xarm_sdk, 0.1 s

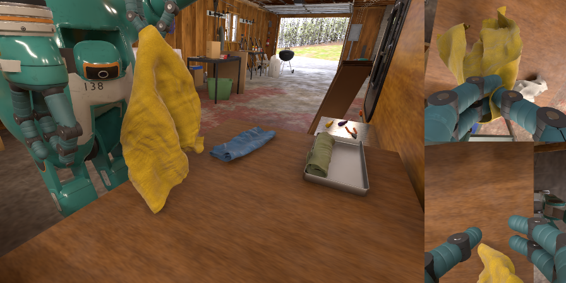R 392 -263 988, -1 0 -100, -100 1 1, 26, tips 0 -22 146, 12 21 147, -12 21 147. L 397 -57 1139, 29 -8 -95, 90 36 24, 0, tips 0 2 144, 12 -2 147, -12 -2 146. Base. Camera 725 -394 1138, -47 78 -41, 85 53 3
right.set_servo_cartesian([391.6, -262.9, 988.3, 179.5, 0.0, -90.4])
right.set_gripper_position(178)
right.move_thumb(0.0, -22.3, 145.7)
right.move_index(11.5, 21.1, 146.9)
right.move_middle(-11.5, 21.3, 146.7)
left.set_servo_cartesian([397.4, -57.2, 1138.9, 165.8, 10.4, 109.1])
left.set_gripper_position(0)
left.move_thumb(0.0, 2.4, 144.2)
left.move_index(11.5, -1.7, 146.9)
left.move_middle(-11.5, -2.1, 146.2)
base.move(0.0, 0.0, 0.0)

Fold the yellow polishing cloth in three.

right.set_servo_cartesian([391.6, -262.7, 988.3, 179.5, 0.0, -90.4])
right.set_gripper_position(177)
right.move_thumb(0.0, -22.7, 145.8)
right.move_index(11.5, 20.9, 146.9)
right.move_middle(-11.5, 21.5, 146.8)
left.set_servo_cartesian([396.0, -57.8, 1153.9, 167.5, 13.1, 115.4])
left.move_thumb(0.0, -23.6, 126.6)
left.move_index(11.5, 21.9, 132.4)
left.move_middle(-11.5, 19.9, 133.3)
base.move(0.1, 0.3, 0.0)
